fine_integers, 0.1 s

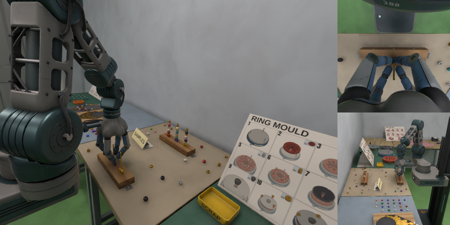R 298 -12 74, 0 0 -100, 71 71 0, 19, tips 0 -19 157, 19 0 158, 0 20 157, -19 0 158. Base. Camera 80 -560 442, 64 71 -31, 76 -65 7
29836,-1210,7413,-11991,-29031,-5,1945,0,-1862,15714,1891,0,15761,0,1984,15745,-1887,0,15761,0,0,0

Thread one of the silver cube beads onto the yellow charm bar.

29812,-1244,11219,-11992,-29028,5,3740,0,-2868,15720,2784,0,15759,0,2776,15746,-2829,0,15763,1,0,-2
